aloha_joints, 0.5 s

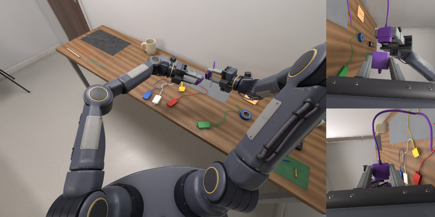R joints 21 27 -20 104 90 63 -54, 549 -335 219, 80 54 -26, -19 -18 -97, 38. L joints -8 85 51 43 9 65 -11, 525 -261 214, -37 -90 -21, -21 -14 97, 38. Torso joints 526. Camera 45 -13 709, 56 -9 -82, -16 -99 0
[-0.140, 1.482, 0.892, 0.757, 0.154, 1.132, -0.188, 0.34, 0.374, 0.463, -0.347, 1.820, 1.566, 1.094, -0.934, 0.34, 0.526]

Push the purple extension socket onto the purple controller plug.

[-0.148, 1.565, 0.976, 0.658, 0.270, 1.206, -0.117, 0.24, 0.431, 0.510, -0.297, 1.888, 1.802, 1.295, -1.086, 0.25, 0.527]
